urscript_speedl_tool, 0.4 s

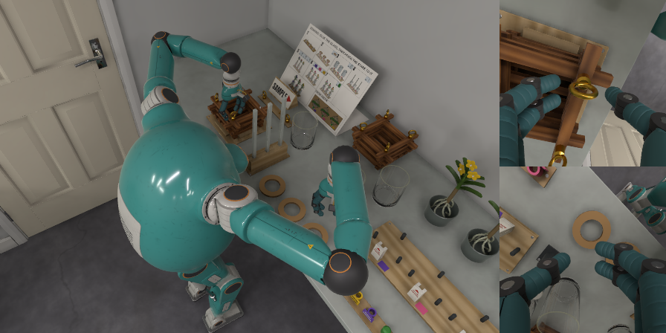R 245 971 619, 0 100 -1, -97 0 23, 25, tips 0 -22 146, 12 21 147, -12 20 146. L -60 1040 1112, -1 100 0, -68 -1 -73, 47, tips 0 33 146, 12 -31 146, -12 -31 147. Base. Camera 1178, 1 78 63, 100 -1 0

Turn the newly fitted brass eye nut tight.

speedl(in_tool([0.000, 0.000, 0.000, 0.00, 0.00, 0.00]), a=5) # right
rq_move(204) # right
set_thumb([0.000, 0.000, 0.000]) # right
set_index([0.000, 0.000, 0.000]) # right
set_middle([0.000, 0.000, 0.000]) # right
speedl(in_tool([0.001, 0.008, 0.001, 0.01, 0.01, -2.06]), a=5) # left
rq_move(161) # left
set_thumb([0.000, 0.000, 0.000]) # left
set_index([0.000, 0.000, 0.000]) # left
set_middle([0.000, 0.000, 0.000]) # left
set_base([0.000, 0.000, 0.000])
